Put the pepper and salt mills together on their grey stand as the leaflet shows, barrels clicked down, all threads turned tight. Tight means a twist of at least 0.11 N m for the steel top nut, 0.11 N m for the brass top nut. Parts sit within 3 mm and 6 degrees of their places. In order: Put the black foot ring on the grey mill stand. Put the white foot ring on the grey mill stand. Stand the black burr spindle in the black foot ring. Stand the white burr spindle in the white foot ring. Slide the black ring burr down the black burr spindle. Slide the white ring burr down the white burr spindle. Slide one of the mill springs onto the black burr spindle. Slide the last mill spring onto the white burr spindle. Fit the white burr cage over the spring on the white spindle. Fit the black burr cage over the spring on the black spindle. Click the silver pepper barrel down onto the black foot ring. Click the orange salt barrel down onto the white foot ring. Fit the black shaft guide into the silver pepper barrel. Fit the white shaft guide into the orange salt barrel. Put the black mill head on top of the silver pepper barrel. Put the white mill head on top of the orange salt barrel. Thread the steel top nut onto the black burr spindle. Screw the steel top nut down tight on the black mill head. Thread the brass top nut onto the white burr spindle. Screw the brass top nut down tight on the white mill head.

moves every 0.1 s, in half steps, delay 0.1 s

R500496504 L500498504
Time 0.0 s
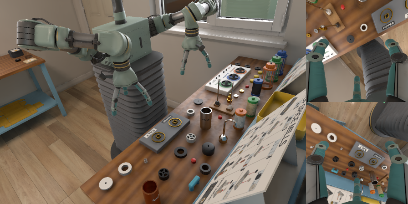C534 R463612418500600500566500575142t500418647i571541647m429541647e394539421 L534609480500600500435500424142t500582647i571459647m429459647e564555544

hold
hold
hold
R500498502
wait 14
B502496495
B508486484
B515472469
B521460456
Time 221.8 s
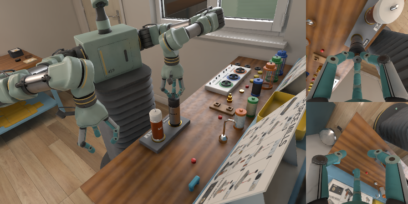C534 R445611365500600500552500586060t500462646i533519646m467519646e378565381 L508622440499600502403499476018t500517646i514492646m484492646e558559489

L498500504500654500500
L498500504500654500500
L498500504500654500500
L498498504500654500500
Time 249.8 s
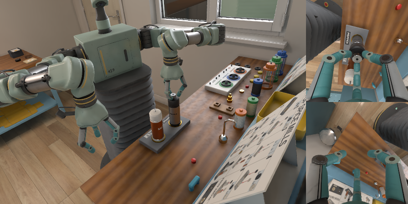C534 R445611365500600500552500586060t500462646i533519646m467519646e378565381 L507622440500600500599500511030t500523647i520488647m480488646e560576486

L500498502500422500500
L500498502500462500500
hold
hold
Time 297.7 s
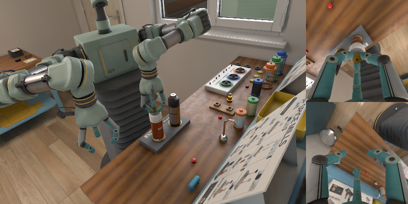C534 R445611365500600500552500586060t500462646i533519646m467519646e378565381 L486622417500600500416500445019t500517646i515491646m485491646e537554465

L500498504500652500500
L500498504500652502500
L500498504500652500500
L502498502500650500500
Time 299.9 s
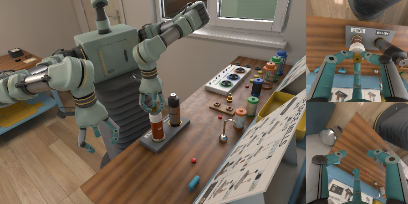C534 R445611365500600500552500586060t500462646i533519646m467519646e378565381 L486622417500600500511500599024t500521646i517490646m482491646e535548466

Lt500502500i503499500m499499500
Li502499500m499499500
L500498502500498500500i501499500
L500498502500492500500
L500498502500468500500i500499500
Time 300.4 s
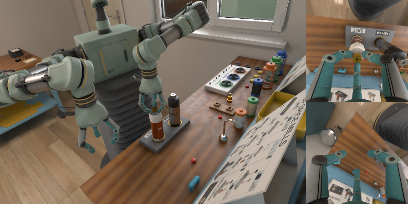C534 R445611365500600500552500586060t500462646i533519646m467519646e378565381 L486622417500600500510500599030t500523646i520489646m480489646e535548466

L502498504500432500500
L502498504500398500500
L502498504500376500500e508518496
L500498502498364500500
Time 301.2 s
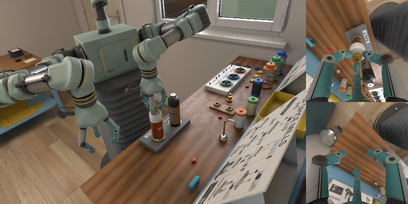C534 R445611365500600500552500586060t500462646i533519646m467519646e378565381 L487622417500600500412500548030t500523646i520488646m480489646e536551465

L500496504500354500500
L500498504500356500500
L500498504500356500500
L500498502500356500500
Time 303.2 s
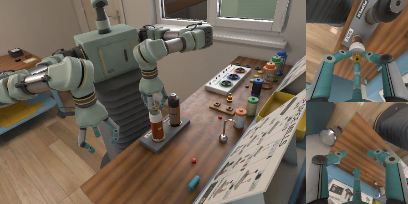C534 R445611365500600500552500586060t500462646i533519646m467519646e378565381 L486622417500600500591500542030t500523646i520488646m480489646e540568463

L500498504500422500500
L500498504
hold
hold
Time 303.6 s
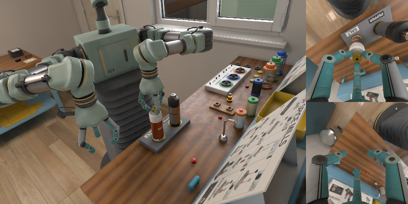C534 R445611365500600500552500586060t500462646i533519646m467519646e378565381 L487622417500600500564500577030t500523646i520488646m480489646e540571462

hold
Lt500496500i497502500m503501500
Lt500495500i496502500
Lt500495500i496502500m503502500
Lt500495500i496503500m503502500
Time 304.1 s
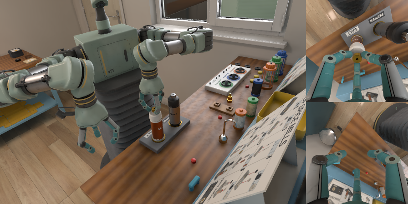C534 R445611365500600500552500586060t500462646i533519646m467519646e378565381 L487622417500600500564500577025t500520646i518490647m482490646e540571462

Lt500495500i496503500m503502500
Lt500497499i496503498m504502499
Lt500490494i487508492m512507493
Lt500484490i479512486m520512487
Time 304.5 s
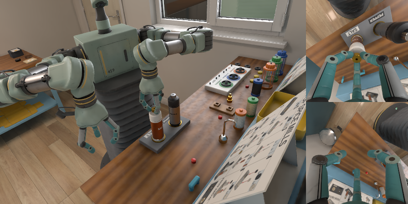C534 R445611365500600500552500586060t500462646i533519646m467519646e378565381 L487622417500600500564500577021t500517647i516491647m483490647e540571462

Lt500483490i478513485m522512486
Lt500483491i479512486m521512487
Li480513487
hold
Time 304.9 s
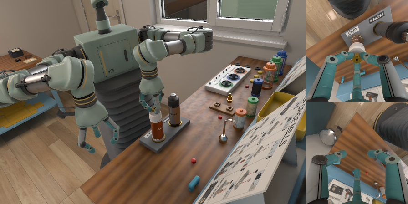C534 R445612365500600500552500586060t500462646i533519646m467519646e378565381 L487623417500600500564500577018t500516646i514491646m485491645e540572462

L500496504500508500500
L500498504500546500500
L500498502500590500500
L502498502498624500500
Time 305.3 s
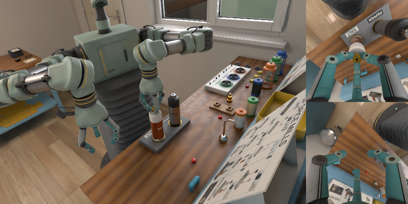C534 R445611365500600500552500586060t500462646i533519646m467519646e378565381 L487623417500600500573500568018t500516646i514491646m485491645e540571462

L502498504500638500500
L500498504500644500500
L500498504500646500500
L500498502500646500500e496480502
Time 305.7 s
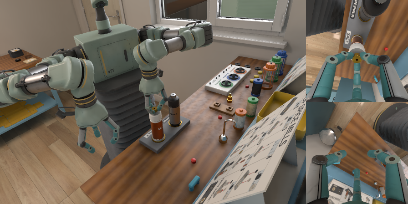C534 R445611365500600500552500586060t500462646i533519646m467519646e378565381 L487623417500600500600500499018t500516646i514491646m484491645e540566463

L500498502500646500500
L500498502500646500500
L500498504500646500500
L500498504500648502500
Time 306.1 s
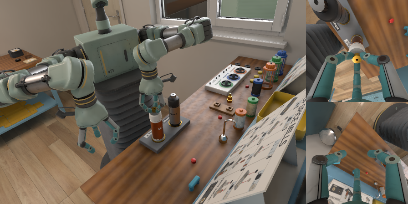C534 R445612365500600500552500586060t500462646i533519646m467519646e378565381 L487623417500600500567500426018t500516646i514491646m484491645e539562463

L500498504500648502500
L500498504500646500500
L500496502498646500500i481514487
L500496504500646500500
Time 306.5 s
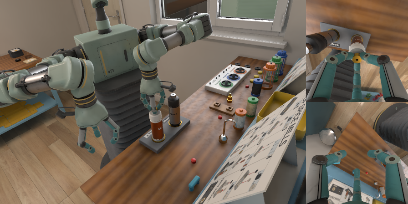C534 R445611365500600500552500586060t500462646i533519646m467519646e378565381 L487623417500600501491501400018t500516646i514491646m484491645e539558464

L500496504500646500500
L500498504500646500500
L500498504500648502500
L500498502500648502500
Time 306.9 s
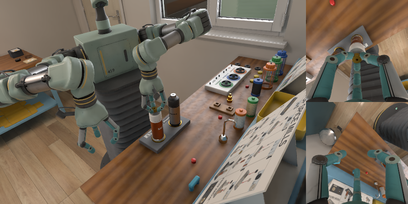C534 R445611365500600500552500586060t500462646i533519646m467519646e378565381 L486623417500600500421501438018t500516646i514491646m484491645e537555465

L500498502500648500500
L500498502500646500500
L500500504500646500500
L500500504500646500500
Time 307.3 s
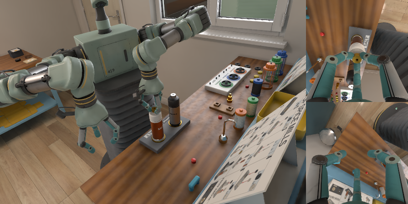C534 R445611365500600500552500586060t500462646i533519646m467519646e378565381 L486623417500600500401500516018t500516646i514491646m484491645e536552465

L502502504500642500500
L502502504500620500500i481515487
L500502504500592502500
L500502502500556502500
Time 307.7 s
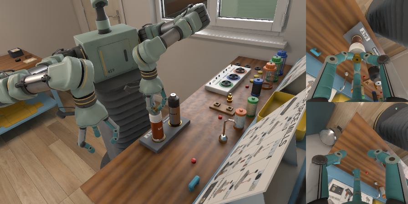C534 R445611365500600500552500586060t500462646i533519646m467519646e378565381 L486623417501600500439500579018t500516646i514491646m484492645e536550465

L502500502500528500500
Li483516487m522510487
hold
hold
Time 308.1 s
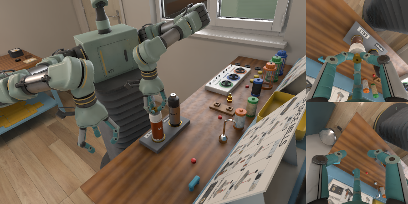C534 R445611365500600500552500586060t500462646i533519646m467519646e378565381 L486623417500600500454500589018t500516646i513490645m484492645e536550465

L500500504i484517488
L500500504500506500500
L500500504500518500500
L500500504500524500500
hold
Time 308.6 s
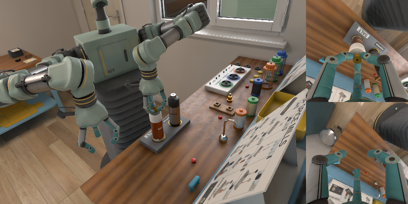C534 R445611365500600500552500586060t500462646i533519646m467519646e378565381 L486623417500600500459500591018t500516646i513490645m484493645e536550465

Li485518488m523509487
hold
hold
L502500504500514500500
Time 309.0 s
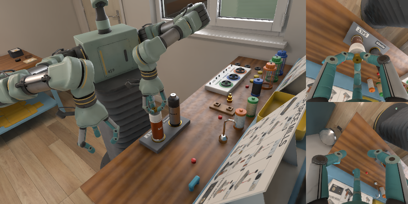C534 R445611365500600500552500586060t500462646i533519646m467519646e378565381 L486623417500600500464500593018t500517646i513490645m484492645e535549465

L502500502500524500500
L502500502500522500500
Lt499483491i486519488m523508487
hold
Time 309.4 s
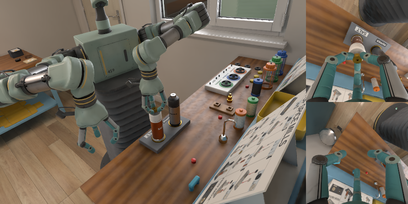C534 R445611365500600500552500586060t500462646i533519646m467519646e378565381 L486623417500600500474500596018t500517646i513490645m484492645e535549465

hold
L500500504
hold
Lt500491496i492508495m512505494
L500496504t500501500i499500500m500501500
Lt500501500i501499500m499499500
L502494504t500502500i503499500m498499500
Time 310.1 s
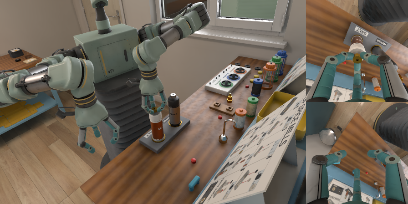C534 R445611365500600500552500586060t500462646i533519646m467519646e378565381 L486623417500600500475500597019t500518646i513490646m483492646e535549465

Lt500503500i504499500m498498500
Lt500505500i506499500m496497500
L500496502m497498500
Lt500503500
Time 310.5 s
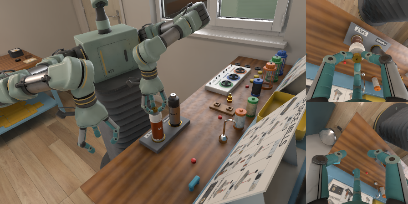C534 R445611365500600500552500586060t500462646i533519646m467519646e378565381 L487623417500600500475500597027t500522646i517488646m481490646e535549466

Li502499501m499499501
Li502500501
L500496504t500505501i505498501m496497501
L500480504t500513500i512494500m489493500
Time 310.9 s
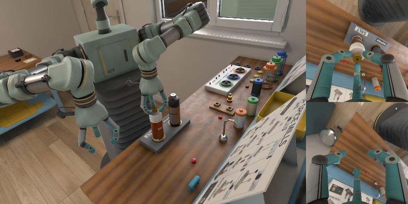C534 R445611365500600500552500586060t500462646i533519646m467519646e378565381 L486622417500600500475500597035t500526646i522487647m478488647e535549466

L502460508t500517500i515491500m485491500
L512432524t500513500i512493500
L523412544
L533398567
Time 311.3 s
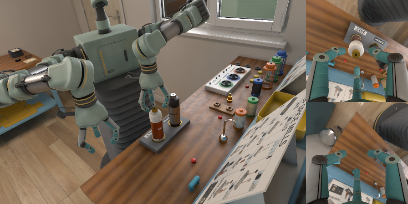C534 R445612365500600500552500586060t500462646i533519646m467519646e378565381 L487616419501600500475500597066t500542647i535480647m464480647e535546467

L540394581
L544400591
L544414591
L537448577
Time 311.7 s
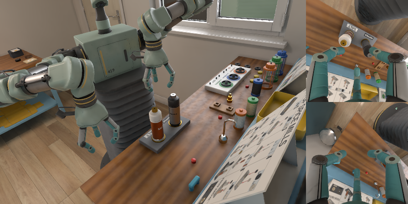C534 R445611365500600500552500586060t500462646i533519646m467519646e378565381 L494599431500600500475501597069t500543647i537479647m463479647e541536481

L527482557
L515506534
L508514516
L502512506
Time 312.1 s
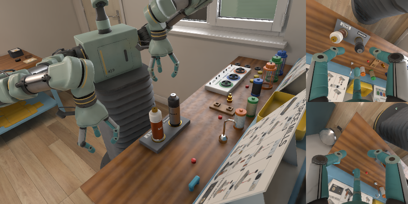C534 R445611365500600500552500586060t500462646i533519646m467519646e378565381 L498596440500600500475500597069t500543647i537479647m463479647e546533491

L500506504
hold
hold
hold
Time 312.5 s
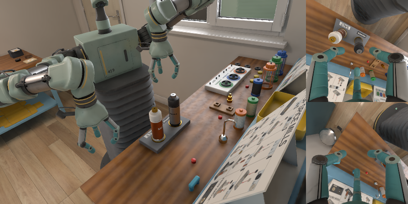C534 R445612365500600500552500586060t500462646i533519646m467519646e378565381 L498597440500600500475500597069t500543647i537479647m463479647e547534491

hold
hold
hold
hold
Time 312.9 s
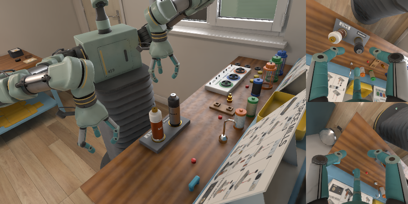C534 R445611365500600500552500586060t500462646i533519646m467519646e378565381 L499597440500600500475500597069t500543647i537479647m463479647e547534491

hold
hold
hold
hold
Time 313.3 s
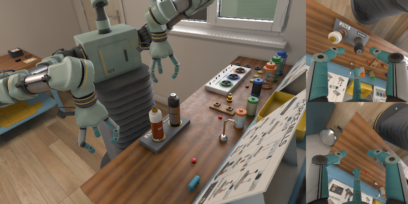C534 R445611365500600500552500586060t500462646i533519646m467519646e378565381 L499598440500600500475500597069t500543647i537479647m463479647e547534491

done
